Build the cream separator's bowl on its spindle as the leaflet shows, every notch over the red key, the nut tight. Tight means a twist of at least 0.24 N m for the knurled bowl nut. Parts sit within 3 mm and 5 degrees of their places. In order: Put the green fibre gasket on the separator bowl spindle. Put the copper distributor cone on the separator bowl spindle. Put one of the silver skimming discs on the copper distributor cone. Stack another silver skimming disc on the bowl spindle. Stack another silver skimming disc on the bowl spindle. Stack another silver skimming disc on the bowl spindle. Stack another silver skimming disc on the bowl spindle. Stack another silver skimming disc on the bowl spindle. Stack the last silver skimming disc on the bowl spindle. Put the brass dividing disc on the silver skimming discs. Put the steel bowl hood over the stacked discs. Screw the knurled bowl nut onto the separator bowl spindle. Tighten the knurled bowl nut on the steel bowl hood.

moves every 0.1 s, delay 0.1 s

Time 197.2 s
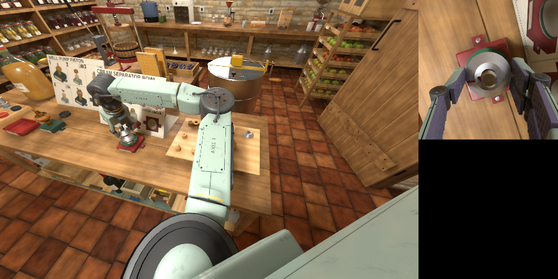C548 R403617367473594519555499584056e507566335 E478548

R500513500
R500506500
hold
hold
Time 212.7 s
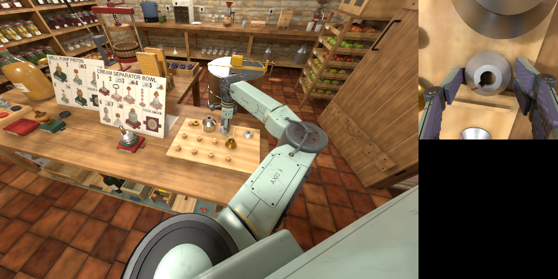C548 R524633390500600497508503600062e560572308 E478548

hold
hold
hold
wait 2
R500491500
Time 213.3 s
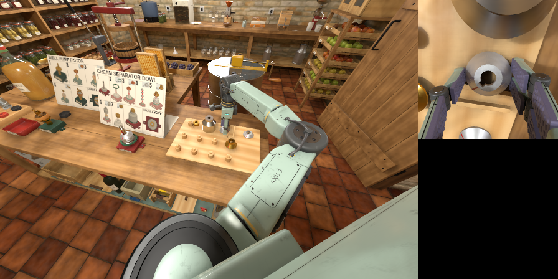C548 R524633390499600497508503600056e560572308 E478548

R499479499
R496464498502502500500
R492459495504504501500e504485493
R483464491508508501500e509487487
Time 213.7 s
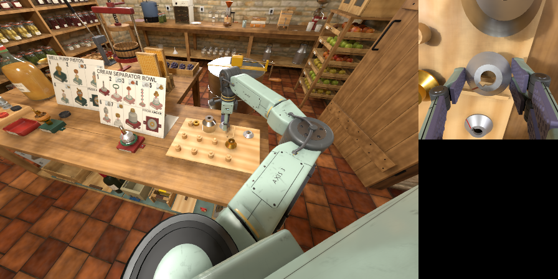C548 R522622389499600500510501599056e560568308 E478548

R476477487511512501500e512489483
R472483485514513501500
R470485484514514502500
R463485483512514503500
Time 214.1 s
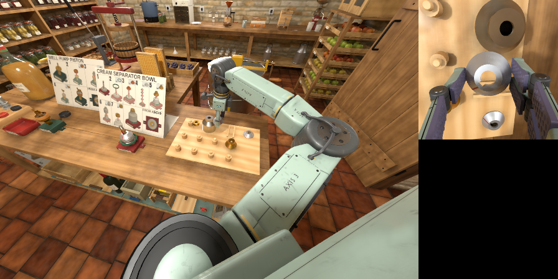C548 R513612384500599517526483595056e565563301 E478548

R456485484509514503500
R449486485505514504500
R446487486501513506500
R446488488498511506500
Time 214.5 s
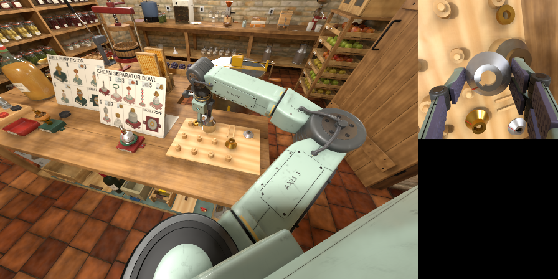C548 R493606377500596528546475585056e563557301 E478548

R445488489497510507500
R446489489497510507500
R445489489497510507500
R444489489497510506500
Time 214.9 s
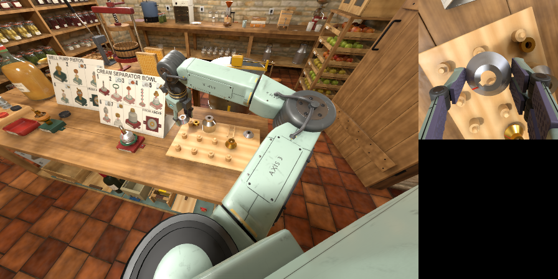C548 R470601372495597525561483577056e553552311 E478548

R444489489497510506500
R445490489497509506500
R444492491497509506500
R444498493497509505500
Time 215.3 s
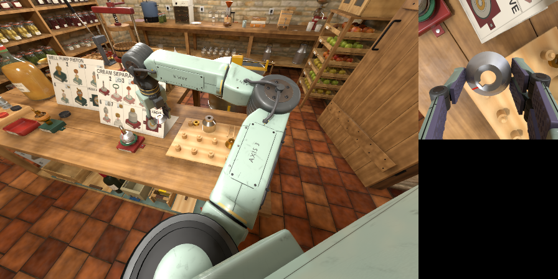C548 R446597368491597521573492568056e537548320 E478548

R442503495497508504500e454502520
R443507498497507502500
R444511500497507501500
R448512501497506501500
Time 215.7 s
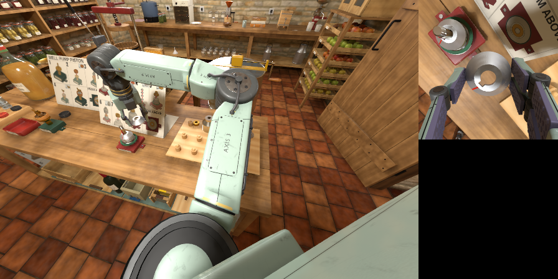C548 R422598366489598517580498559056e518548328 E478548

R452512500498505501500
R464510501499504501500
R476507501499503501500
R489503501
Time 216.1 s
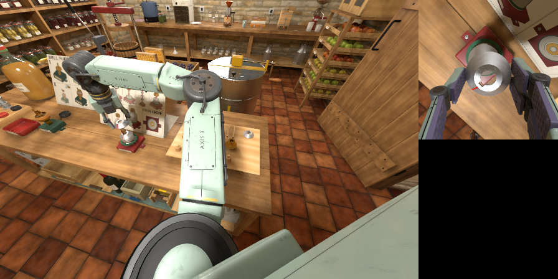C548 R404603367490598515585501553056e498550332 E478548

R497501500500500500500
R500500500
hold
R500501500
R501506500
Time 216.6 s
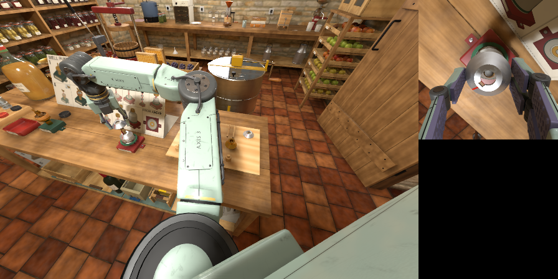C548 R402603367490598514585501553056e495551333 E478548

R501513500
R500516501
R500516501
R500516500
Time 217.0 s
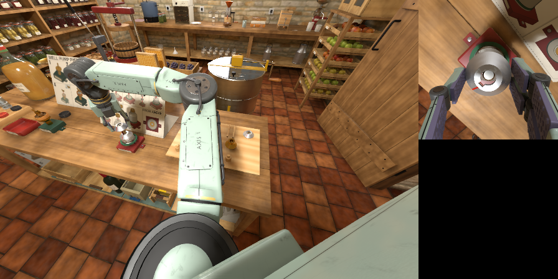C548 R402609367490598514585501553056e495554334 E478548

R500516500
R500517500
R500518500
R501515500
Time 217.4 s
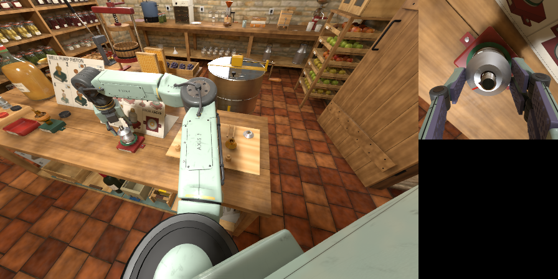C548 R402615367490598514585501553056e496556334 E478548

R500511500
hold
hold
hold
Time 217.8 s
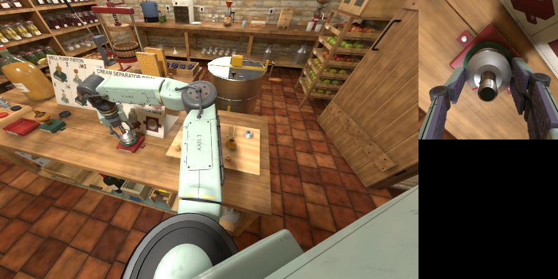C548 R402620367490598514585501553056e496558335 E478548

R500501500500500500510
hold
hold
hold
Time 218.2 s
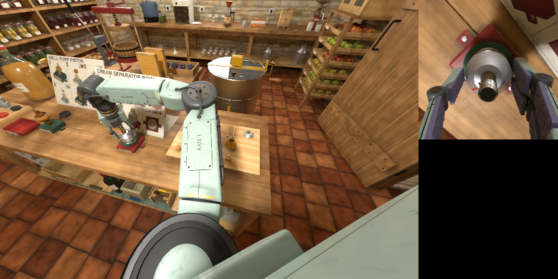C548 R402620367490598514585501553064e496558335 E478548

hold
hold
R500491500
R501480500
R503466500
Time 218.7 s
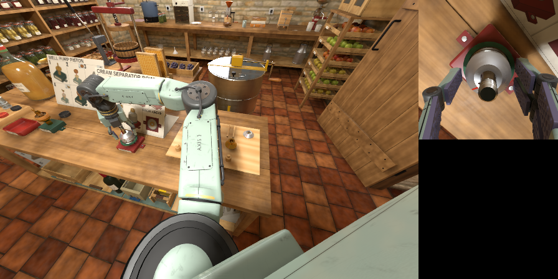C548 R402619367490598514585501553066e496558335 E478548

R507460501
R523466503502502500500
R541482504503503501500
R552497506504504501500
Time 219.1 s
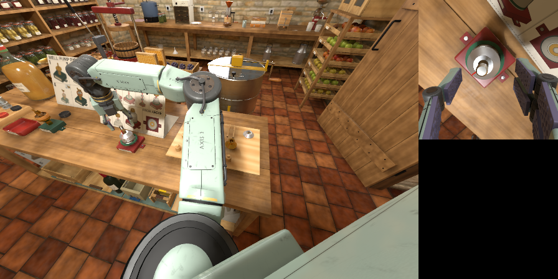C548 R409603367490598517586500551066e505550332 E478548

R554504506504504501500
R553508506504504500500
R554508506504504500500e548503485
R554507506504504500500e547506483
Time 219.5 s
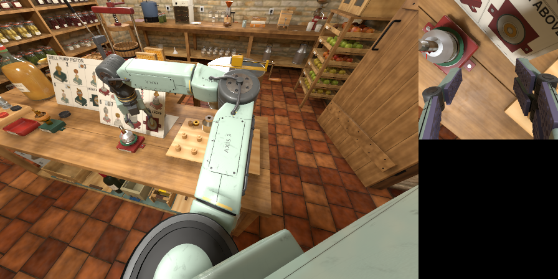C548 R429605369489597523588499547066e522549328 E478548

R554507506503504500500e545505480
R554507506502504500500
R554508506501504499500
R554508506500504498500
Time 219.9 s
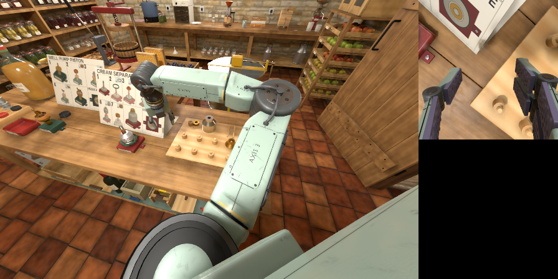C548 R452608372490595528591497542066e542551319 E478548

R554508506498504498500
R554507505497504498500
R553507505497504498500
R554508506497505498500
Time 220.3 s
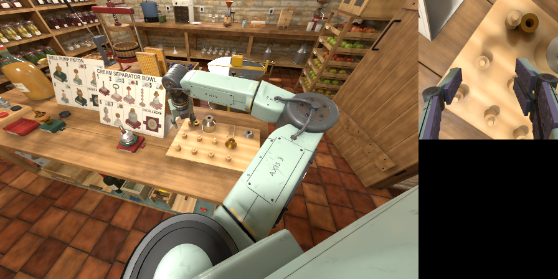C548 R475611374494596527593496537066e555553309 E478548

R556508506497505497500
R555508505497504497500
R554507505497504498500
R555508505498504498500
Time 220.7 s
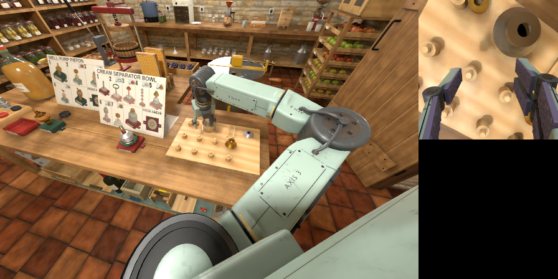C548 R501614376499597523595494530066e567556297 E478548

R554507506498504498500
R555508506496504498500
R554508505495504498500
R555508505494504499500
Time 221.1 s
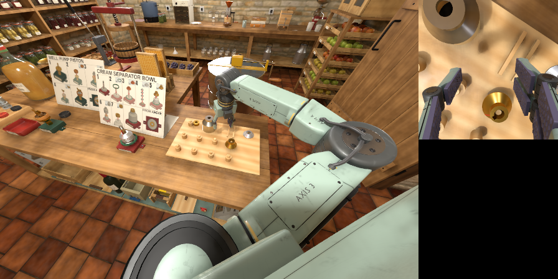C548 R524618379502598518597494525066e571559290 E478548

R554507505493504500500
R552507504491504501500
R546507504490504502500
R535505503492503501500
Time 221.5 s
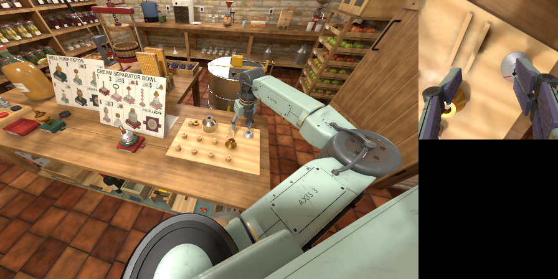C548 R547621380501600507598498520066e572562290 E478548

R523503502495502500500
R511501501498501500500
R503500501
hold
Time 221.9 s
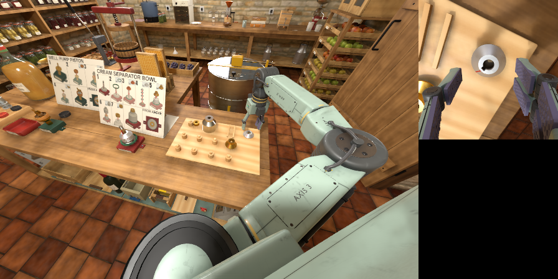C548 R555622381500600500598500518066e571563292 E478548

R500500500
R500502500
R500510500
R500519500
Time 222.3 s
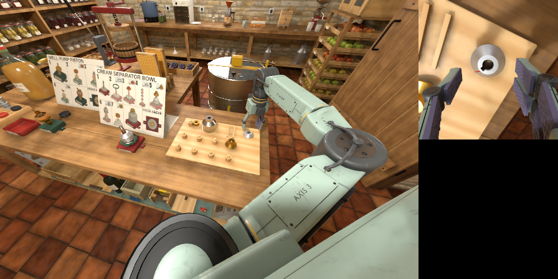C548 R555622381500600500598500518066e571563292 E478548

R500524500
R500524500
R499519500
R500512500
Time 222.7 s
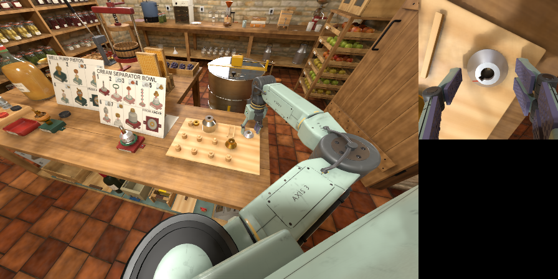C548 R555632381500600500598500518066e572568292 E478548

R500505500
hold
R500501500500500500497
R500501500500500500490
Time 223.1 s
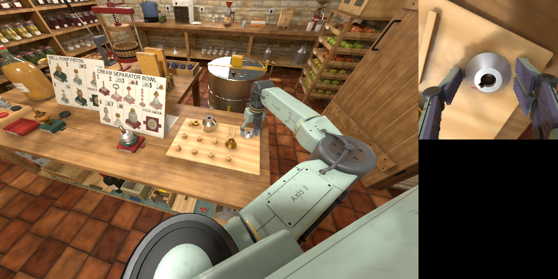C548 R555634381500600500598500518066e572568292 E478548

R500501500500500500490
R500501500500500500490
hold
hold
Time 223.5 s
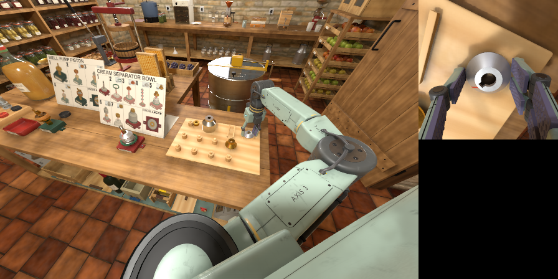C548 R555634381500600500598500518057e572568292 E478548

R500502500500500500494
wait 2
R500493500
R496484500
R480478499503498499500e501493496
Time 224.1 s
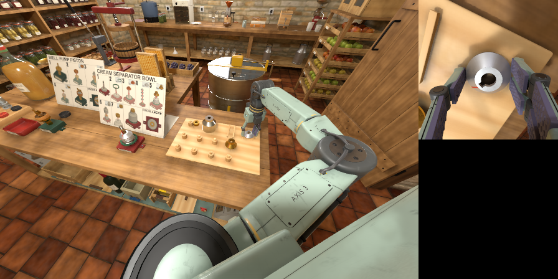C548 R555633381500600500598500518056e572568292 E478548

R462481497506496499500e502492494
R450485496508496499500
R446486496509496500500
R444486495509495500500
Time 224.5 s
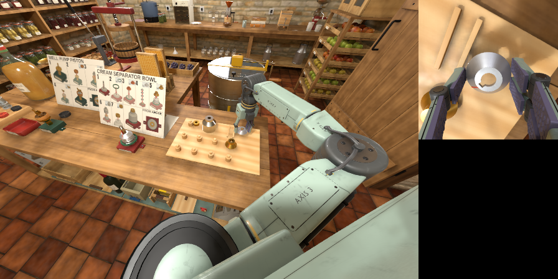C548 R539625380502600510597496522056e572563290 E478548

R445487495509495499500
R445487496509495499500
R445487496508495500500
R444487495506495500500
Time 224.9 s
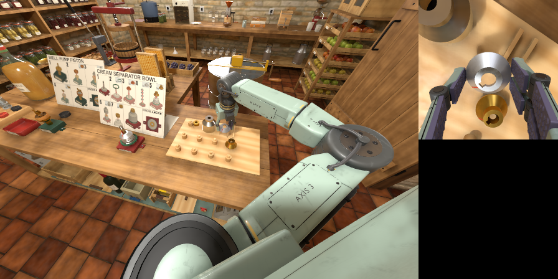C548 R515619378502597523596491528056e569558294 E478548

R445487495505496500500
R444487495502495501500
R444487495500495501500
R446487495498495501500
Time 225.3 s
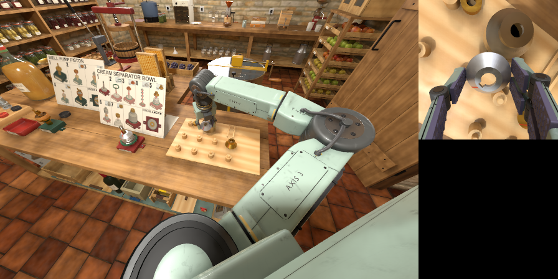C548 R492614376500596528593490534056e560553303 E478548

R445488494497495501500
R445488494497495502500
R446487495497496502500
R445487495497495502500
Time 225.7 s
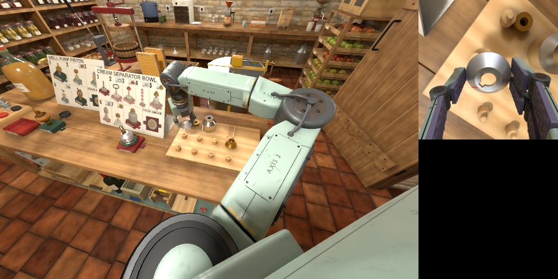C548 R471609374498597525591492540056e550551312 E478548

R444487494497495501500
R445487494497495501500e460498522
R446487494497495501500
R444489494497495501500
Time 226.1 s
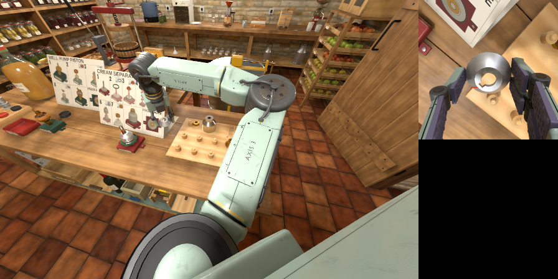C548 R448603372495598520588495546056e534549322 E478548

R443492494496495500500
R444496494495495499500
R445501494494496498500
R447505494493496496500
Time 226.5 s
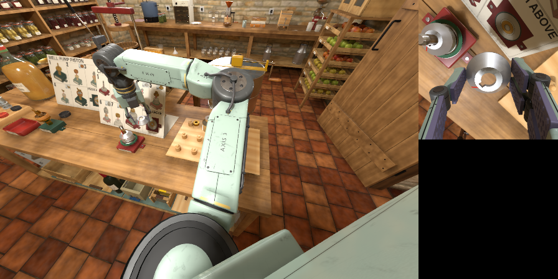C548 R424600370494599513585498553056e512548330 E478548

R452508495492496496500
R463507496494497497500
R476505497496498498500
R489502498
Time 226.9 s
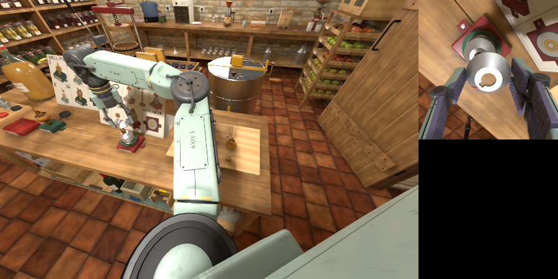C548 R404602367499600501582500558056e486552332 E478548

R497501500
hold
hold
R500506500
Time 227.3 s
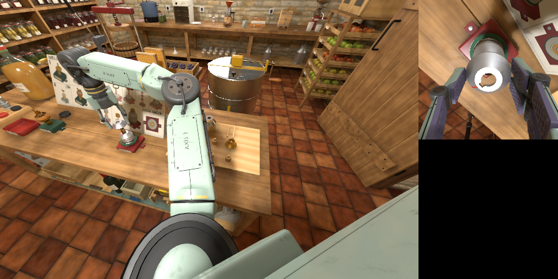C548 R402603367500600500581500558056e485552333 E478548

R500513500
R501516500
R500515500
R500515500
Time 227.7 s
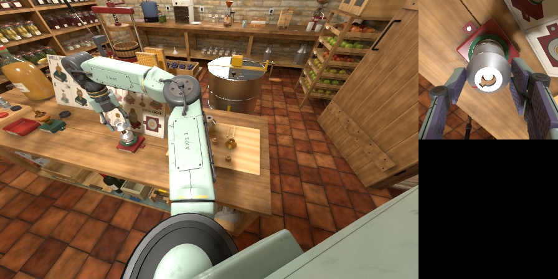C548 R402607367500600500581500558056e486554333 E478548

R500515500
R500516500
R500516500
R500514500
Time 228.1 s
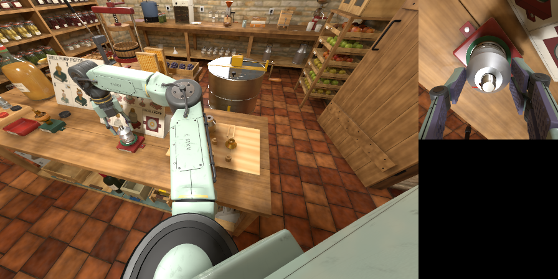C548 R402614367500600500581500558056e486558334 E478548

R500510500
R500505500
hold
hold
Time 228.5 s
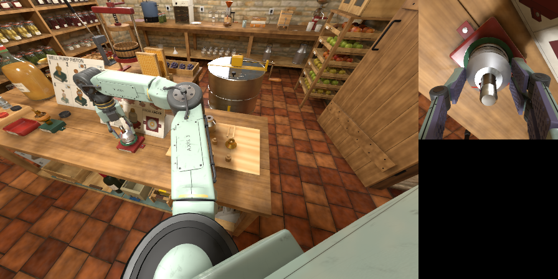C548 R402618367500600500581500558056e486559335 E478548

R500501500500500500510
hold
hold
hold
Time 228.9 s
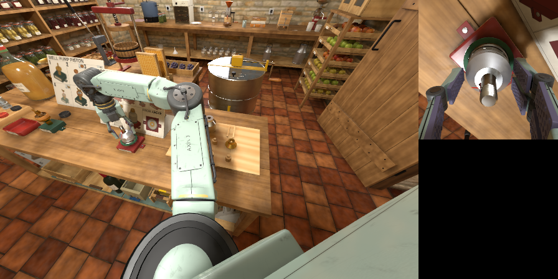C548 R402618367500600500581500558065e486559335 E478548

hold
hold
R500490500
R501479500
R507467498501501501500
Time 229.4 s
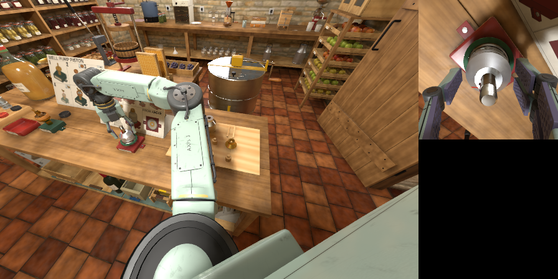C548 R402616367500600500581500558066e486557334 E478548

R517464496503503502500
R535476494506505503500
R549494490509507505500
R555506488510508506500e574494489
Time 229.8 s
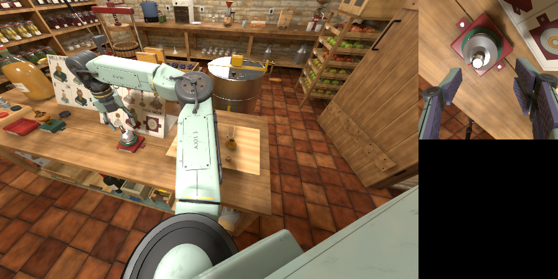C548 R412604365496600507584499554066e504550332 E478548

R556507488509509506500
R555507489508509505500
R557508490507509505500
R556508493506508503500
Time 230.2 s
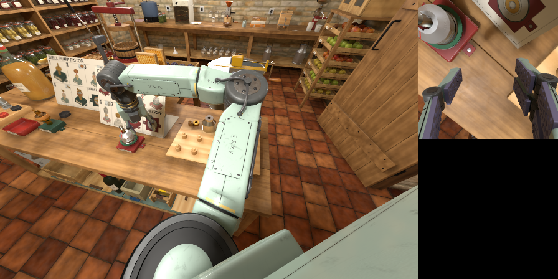C548 R433607361490597521590499544066e527548325 E478548

R556508496504508502500
R558507498502508500500
R557507500500508499500
R558507501499509499500
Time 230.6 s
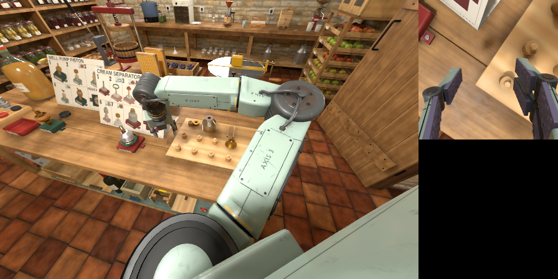C548 R460610358490595530595500531066e553549309 E478548

R557507501499509499500
R557507501500508498500
R557508502500508498500
R557508501499509498500
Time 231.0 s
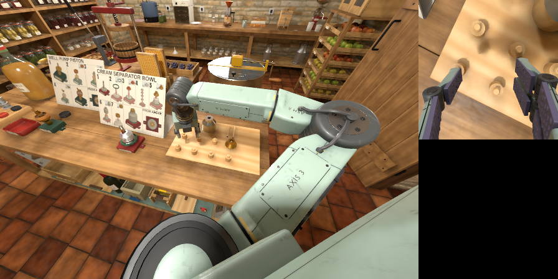C548 R481613359494595530598499521066e564551297 E478548

R557508501499509499500e523510465
R557508502500508499500e522512464
R558510503501508500500
R554511503501508500500
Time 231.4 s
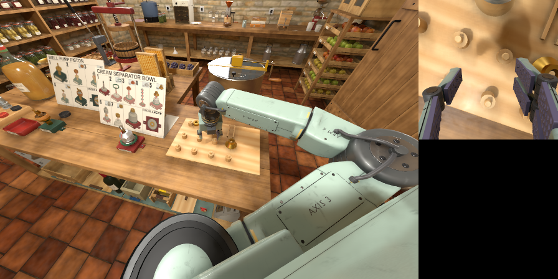C548 R508617359500595530600498507066e577557278 E478548

R549511503502507501500
R538509503502505501500
R525506502501504501500
R512503501
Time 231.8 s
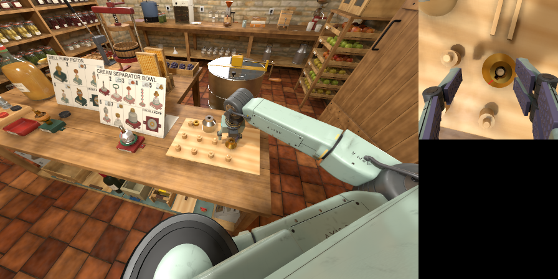C548 R526620360500595532600500499066e580561268 E478548

hold
hold
R500500500
R500501500
R500508500
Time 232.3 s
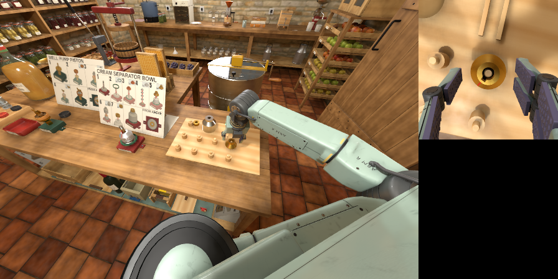C548 R529621360501595532600500497066e581561267 E478548

R500516500
R500521500
R500521500
R499515500
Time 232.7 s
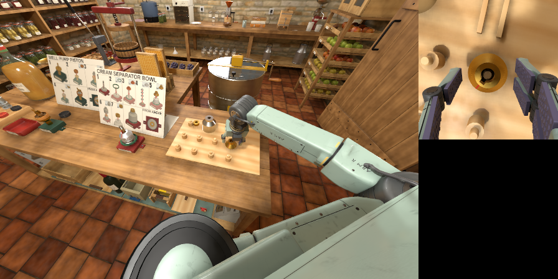C548 R529628360501595532600500497066e581565267 E478548

R499510499
R500505500
hold
hold
